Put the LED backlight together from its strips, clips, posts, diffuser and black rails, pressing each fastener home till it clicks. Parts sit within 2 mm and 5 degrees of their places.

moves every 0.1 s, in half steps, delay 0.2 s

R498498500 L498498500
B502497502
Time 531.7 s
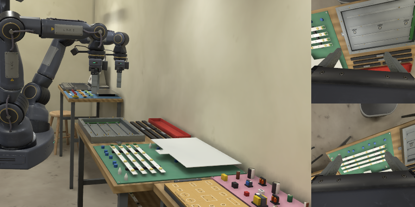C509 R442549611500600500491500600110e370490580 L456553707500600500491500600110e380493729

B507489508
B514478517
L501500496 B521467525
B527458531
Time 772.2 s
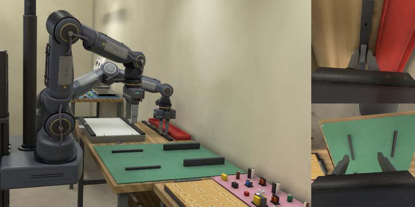C509 R480573596500600500465500594072e426490545 L516615725500600500594500534021e440537715

hold
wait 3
L498490500
L498478500
L499462498e496492501
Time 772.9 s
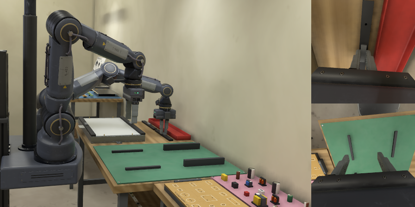C509 R480573596500600500466500594072e426490545 L516615725500600500594500534013e440537715

L497450497
L491432496500494500500
L484420490500488500500
L472430481500478500500
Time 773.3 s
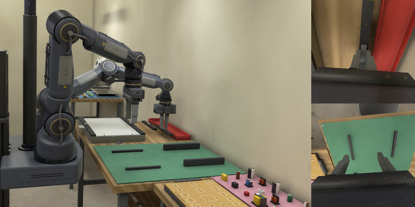C509 R480573596500600500465500594072e426489545 L516608725500600500594500535013e439535715

L461450474500470500500
L454472471500466500500
L452490470500464500500
L452500470500462502500
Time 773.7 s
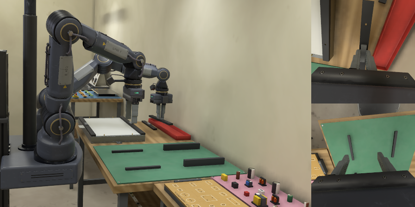C509 R480573596500600500465500594072e426490545 L509593721501600501586499551013e433524714

L454500471498464501500
L454498471498464500500
L453498472500464500500
L452498470500464500500
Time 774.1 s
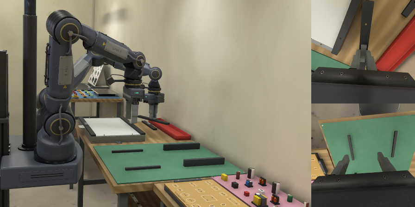C509 R480573596500600500466500594072e426490545 L500593714500600500569500573013e424515713

L454500471500464500500
L454500471500464500500
L454498471500464502500
L454498471500464502500
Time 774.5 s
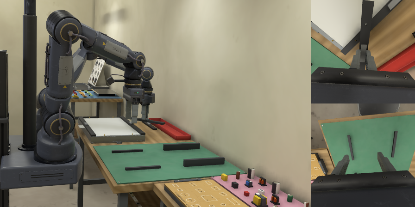C509 R480573596500600500466500594072e426490545 L489594708500600500546500589013e417508711

L454498471500464500500
L454498471500464500500
L454500471500464500500
L454500471500464500500
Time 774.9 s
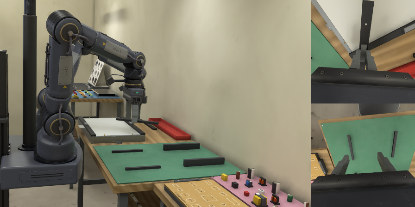C509 R480573596500600500466500594072e426490545 L481594702500600500524500597013e410502707

L454500471500464500500
L454498471500464500500
L453498472500464500500
L459498474498468500500
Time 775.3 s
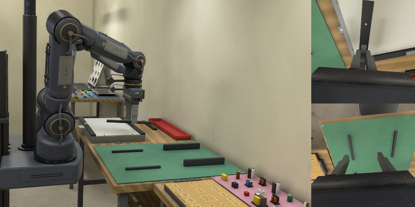C509 R480573596500600500465500594072e426490545 L471594696500600500496500600013e403497704

L460500476498470501500
L471500483500480500500
L482498488500486500500
L491498494
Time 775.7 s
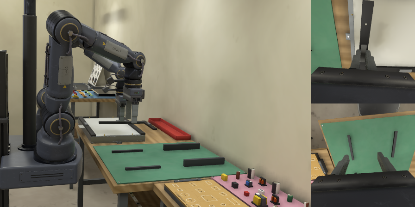C509 R480573596500600500466500594072e426490545 L461594690500600500470500595013e396494701

hold
hold
hold
L499504496
L499512487
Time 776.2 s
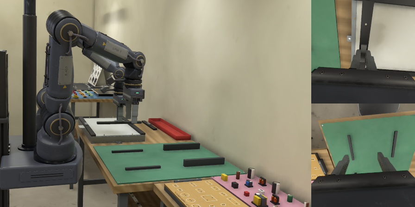C509 R480573596500600500465500594072e426490545 L460594689500600500466500594013e395493700

L499524477
L499534469e528510505
L497534469e528510505
L498528475e525508500
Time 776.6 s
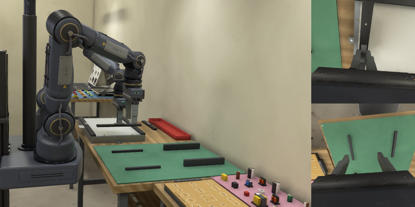C509 R480573596500600500465500594072e426490545 L460597686500600500466500594013e397493700

L498524483e521506499
L499520494e516506502
L500516500
L498512500
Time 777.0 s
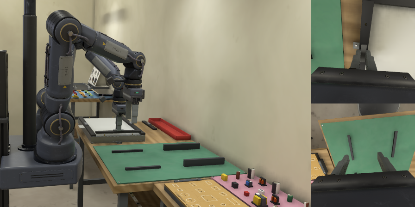C509 R480573596500600500465500594072e426490545 L460604681500600500466500594013e402495700

L498506500
L498502500
hold
hold
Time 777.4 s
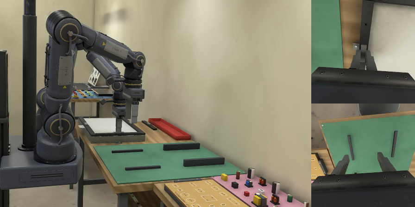C509 R480573596500600500466500594072e426490545 L460606681500600500466500594013e404496701

L498506500
L498512500
L498516500
L498520500
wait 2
L498514500
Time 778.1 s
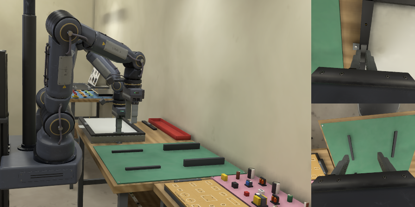C509 R480573596500600500465500594072e426490545 L460607681500600500466500594013e405496701

L498508500
L498502500
L498496500
L498494500
hold
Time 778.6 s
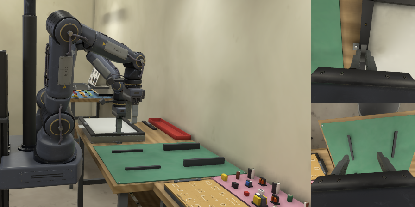C509 R480573596500600500466500594072e426490545 L460607681500600500466500594013e404496700

hold
L498494500500500500510
L498494500500500500508
hold
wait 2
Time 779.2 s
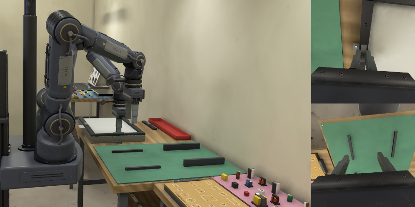C509 R480573596500600500465500594072e426490545 L460607681500600500466500594013e404496700

hold
L498494500
L498480500
L504470517
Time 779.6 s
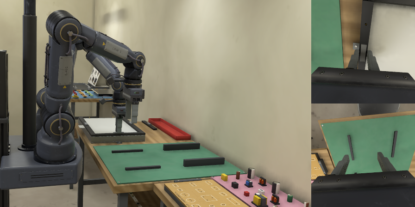C509 R480573596500600500465500594072e426490545 L460606681500600500466500594021e404496700

L516468547502500499500
L525478576502500499539
L530494589500500498500
L533502596
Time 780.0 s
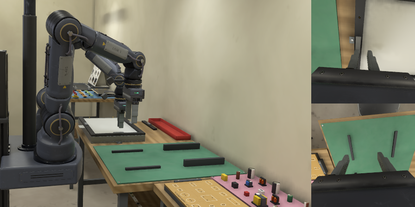C509 R480573596500600500465500594072e426490545 L462601686500600500466500594021e400495701

L534504600501500496500
L534502600
L533502602503500497500
L532504598503500497500
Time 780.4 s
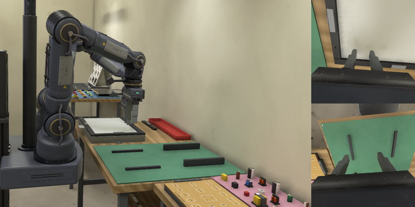C509 R480573596500600500466500594072e426490545 L470600709502600500466500594039e402498706

L534504599
L535502597501500496500
L534502600
L534502600503500497500
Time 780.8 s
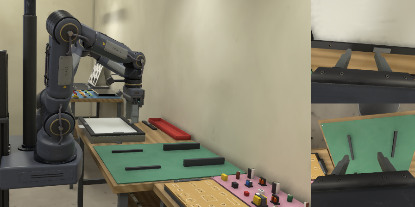C509 R480573596500600500466500594072e426490545 L478601731504600501466500594060e407504713

L534502599503500497500
L535502597503498497500
L533502596503498497500
L533502596503500497500
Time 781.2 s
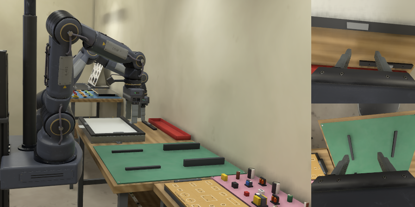C509 R480573597500600500465500594072e426490545 L485602753506600502466500594060e414514720

L533502594501500496500
L531510585501500496500
L523524567503500497500
L516532545
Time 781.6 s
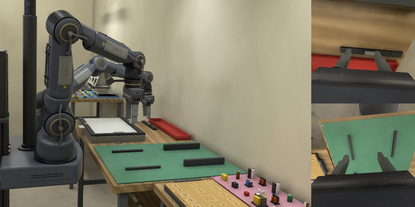C509 R480573597500600500466500594072e426490545 L493603773508600502466501594060e423530726

L507530522
L501522506
hold
hold
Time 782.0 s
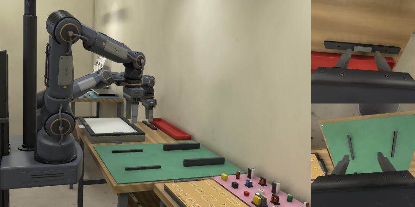C509 R480573597500600500465500594072e426490545 L496610782509600503466500594060e431546729

hold
hold
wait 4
L499506496
L499516496
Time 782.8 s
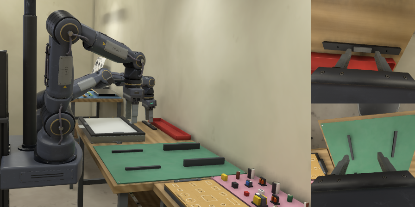C509 R480573597500600500466500594072e426490545 L496611782509600503466500594060e431546729

L499520498
L499518498
L499510498
hold
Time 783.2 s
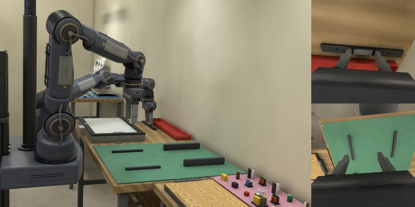C509 R480573597500600500466500594072e426490545 L496614781509600503466500594060e431546729

hold
L499496498500500500460
L499498498500500500460
L499498498500500498460
L499498498500500498460
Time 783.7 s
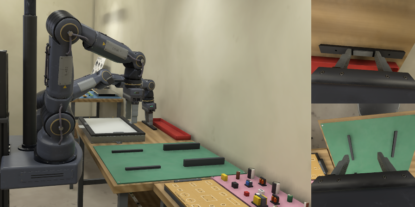C509 R480573597500600500465500594072e426490545 L496615781509600503466500594060e431547729

L499498498500500500490
L499498498500500500490
L498498500500500500490
hold
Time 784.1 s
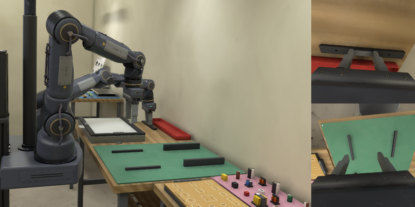C509 R480573597500600500466500594072e426490545 L496615781509599504466500594049e430546729

hold
L499498498
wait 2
L499490498
L499478498
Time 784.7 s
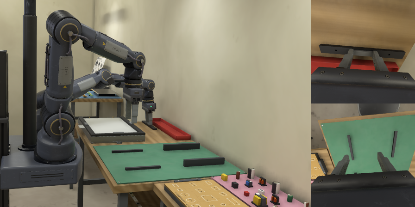C509 R480573597500600500465500594072e426490545 L496615781509599504466500594049e430546730

L499462498
L497448497500502500500
L490430498500506500500
L480420499500512500500
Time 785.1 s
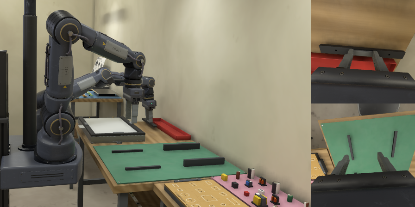C509 R480573597500600500466500594072e426490545 L496610781509599504466500594049e430545729

L464428498500522502500
L451450497500530502500
L445472497500534502500e446454512
L443488497500536502500e445462514
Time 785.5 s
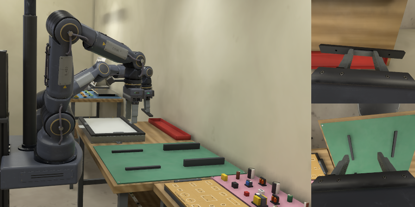C509 R480573597500600500465500594072e426490545 L490595781509600502478500598049e427537728

L445498497500536502500
L443498497501536502500
L443496497500536502500
L443496497500536502500
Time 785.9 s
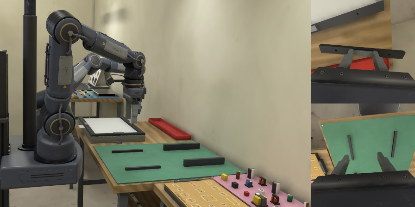C509 R480573597500600500465500594072e426490545 L480593781508600500501500600049e415528731

L445498497500536500500
L443496497500536500500
L441496496500536500500
L443496497498536500500
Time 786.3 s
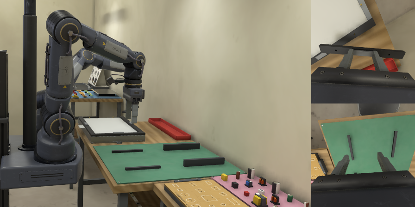C509 R480573597500600500466500594072e426490545 L468593781507600498529500596049e405521731

L445496497498536501500
L443496497500536502500
L443496497500536500500
L443496497498536500500
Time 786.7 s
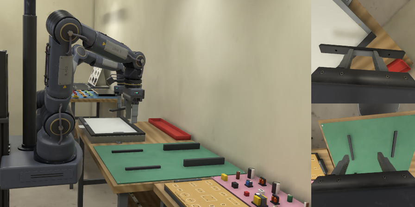C509 R480573597500600500466500594072e426490545 L454592780506600495556501583049e396517731

L445496497498536500500
L445496497498536500500
L443496497499536498500
L444496495499536498500
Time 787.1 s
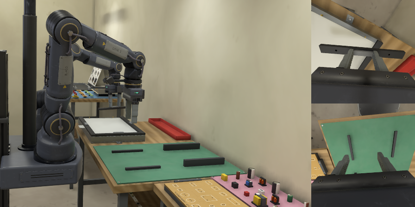C509 R480573597500600500465500594072e426490545 L442592780505600493577501564049e388514730

L448496496500534498500
L455496498500530500500
L466498498498522500500
L478498497498512500500
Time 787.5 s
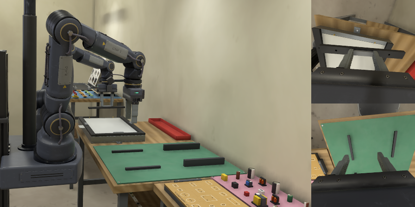C509 R480573597500600500466500594072e426490545 L431592780504600492591500542049e381511728

L490498498500506500500
hold
hold
L497504497
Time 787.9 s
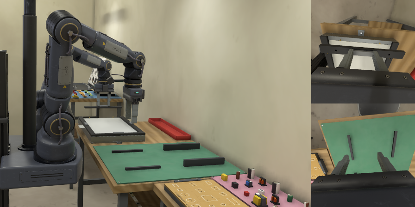C509 R480573597500600500466500594072e426490545 L427592780503599490594500534049e378510727

L495514497
L493530496
L489542495
L489544495
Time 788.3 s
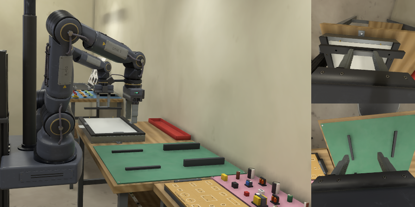C509 R480573597500600500465500594072e426490545 L427594780503599490594500534049e378510727

L491536496
L495526497
L497520497
L499516498
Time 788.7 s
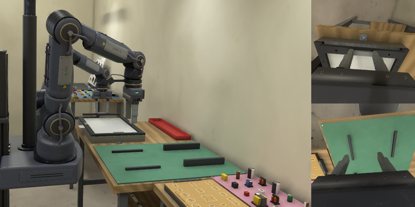C509 R480573597500600500465500594072e426490545 L425603779503599490594500534049e378512729

L500512498
L500506498
hold
hold
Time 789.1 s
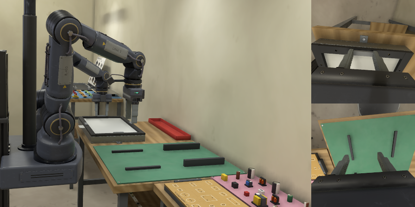C509 R480573597500600500465500594072e426490545 L425606779503599490594500534049e378514730

L500506500
L498512500
L498516500
L498522500
hold
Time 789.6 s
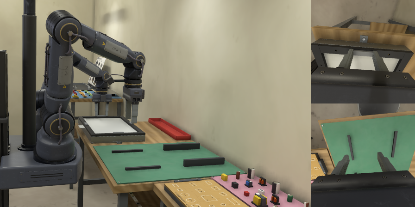C509 R480573596500600500465500594072e426490545 L425607779503600491594500534049e378514730

L500522500
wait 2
L500514500
L500508500
L500502500
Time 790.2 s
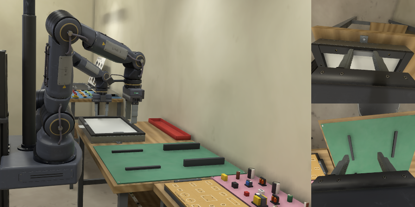C509 R480573596500600500465500594072e426490545 L425607779503600491594500534049e378514730

L500496500
hold
L500494500
hold
hold
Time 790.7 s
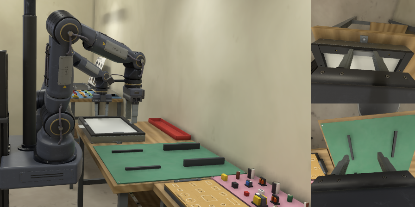C509 R480573597500600500466500594072e426490545 L425607779503600491594500534049e378514730

L500494500500500500510
L500494500500500500509
hold
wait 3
L499490498
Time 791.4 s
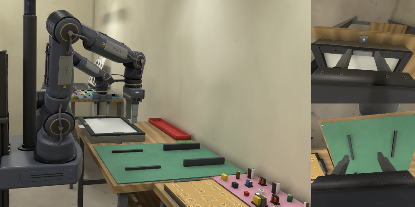C509 R480573597500600500466500594072e426490545 L425606779503600491594500534058e378514730

L499476498
L500454498500500500492
L499428498e490482481
L499408498
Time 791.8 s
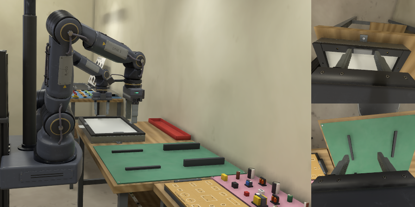C509 R480573597500600500465500594072e426490545 L425604779503600491594500534058e378513729

L499396498
L500398498
L499404498
L499422498
